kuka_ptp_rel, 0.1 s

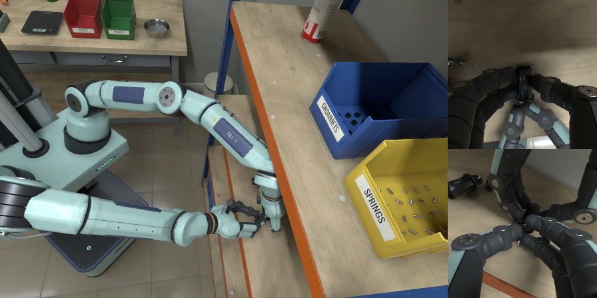R joints -25 63 3 72 96 16 -62, 792 283 27, 53 75 -41, 85 -45 28, 0, tips 0 -12 177, 15 13 179, -15 7 178. L joints 7 57 27 41 -82 94 116, 827 320 35, 22 16 -96, 67 -74 3, 18, tips 0 23 174, 15 -18 177, -15 -19 178. Torso joints 447. Camera 780 -73 810, -24 52 -82, 79 59 14

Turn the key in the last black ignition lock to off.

R: PTP_REL {A1 0.00, A2 0.00, A3 0.00, A4 0.01, A5 0.07, A6 0.00, A7 -0.07}
R: GRIP(0.3)
R: SET_middle({middle_x 0.0, middle_y -1.2, middle_z -0.7})
L: PTP_REL {A1 -1.05, A2 1.17, A3 -1.16, A4 -2.47, A5 -0.74, A6 1.93, A7 -1.75}
L: GRIP(3.4)
